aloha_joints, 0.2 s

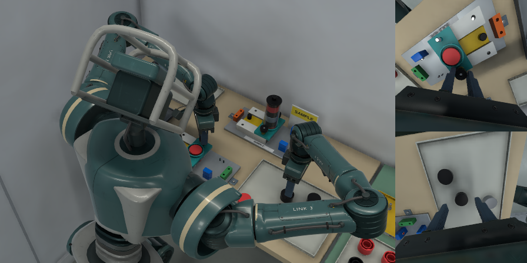R joints 107 48 -112 114 -83 77 -43, 414 -200 81, -1 0 -100, -97 -26 1, 63. L joints 107 37 -112 122 -85 73 48, 360 117 75, 1 0 -100, 57 82 0, 27. Torso joints 373. Base. Camera -390 -606 1192, 49 49 -72, 71 -70 1
[1.867, 0.644, -1.949, 2.137, -1.480, 1.278, 0.832, 0.24, 1.865, 0.845, -1.963, 1.983, -1.448, 1.348, -0.752, 0.57, 0.373, 0.000, 0.000, 0.000]

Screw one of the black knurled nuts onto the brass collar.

[1.870, 0.639, -1.951, 2.137, -1.486, 1.279, 0.305, 0.15, 1.869, 0.846, -1.960, 1.982, -1.443, 1.353, -0.754, 0.57, 0.371, 0.000, 0.000, 0.000]
